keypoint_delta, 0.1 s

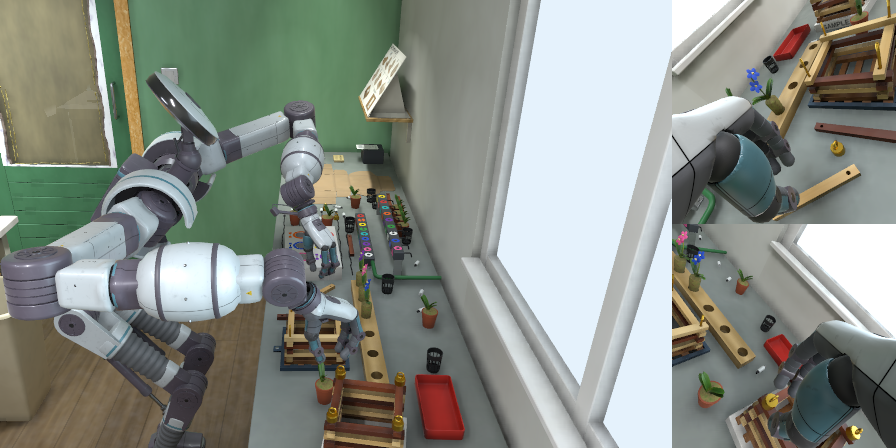R 16 756 982, 1 100 0, 88 -1 47, 30, tips 21 33 153, 34 83 154, 9 83 154. L -24 877 1549, 0 100 0, -75 0 66, 26, tips 21 -35 153, 33 -81 155, 9 -81 154. Base. Camera 976, 1 42 91, 100 -3 0

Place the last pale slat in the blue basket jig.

R501500500t500500500i500500500m500500500 L501560501496500502503500496t500500500i500501500m500501500 B500500500
